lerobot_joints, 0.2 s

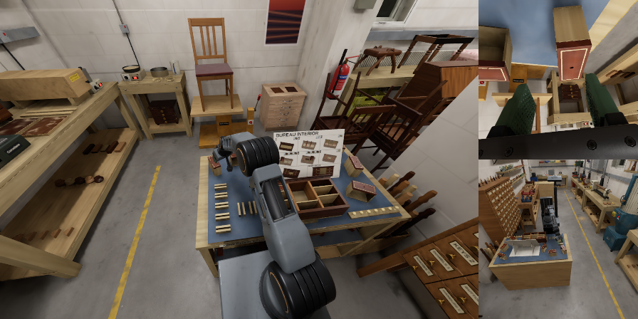R joints -10 51 76 17 24 152, 694 130 927, 46 20 -86, -40 92 0, 62. Torso joints 531. Base. Head -11 45. Camera 20 151 1562, 70 -14 -70, -19 -98 0
{"j1.pos": -9.6, "j2.pos": 50.9, "j3.pos": 76.5, "j4.pos": 16.9, "j5.pos": 24.0, "j6.pos": 152.2, "grip.pos": 66, "t1.pos": 531.2, "forward.pos": 0.0, "left.pos": 0.0, "turn_left.pos": 0.0, "pan.pos": -11.0, "tilt.pos": 44.5}

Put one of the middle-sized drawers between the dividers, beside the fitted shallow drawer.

{"j1.pos": -11.8, "j2.pos": 56.1, "j3.pos": 70.0, "j4.pos": 16.6, "j5.pos": 21.7, "j6.pos": 160.8, "grip.pos": 66, "t1.pos": 531.2, "forward.pos": 0.1, "left.pos": 0.0, "turn_left.pos": 0.0, "pan.pos": -11.0, "tilt.pos": 44.5}
